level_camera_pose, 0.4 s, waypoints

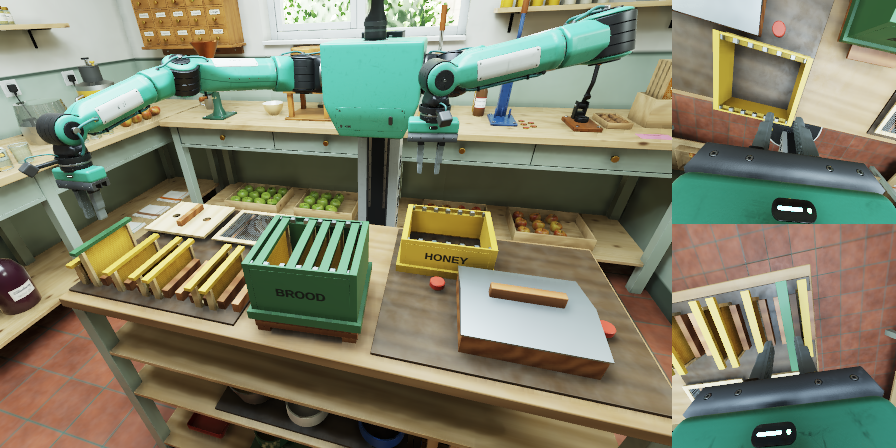R -622 398 733, -1 100 -8, -96 1 27, 30. L 217 326 779, 0 100 0, -98 0 20, 30. Camera 587, -2 52 85, 100 4 0
R344599433499600492404501527030 L554581445500600500402500520030

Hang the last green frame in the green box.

R342600434499600492404501527030
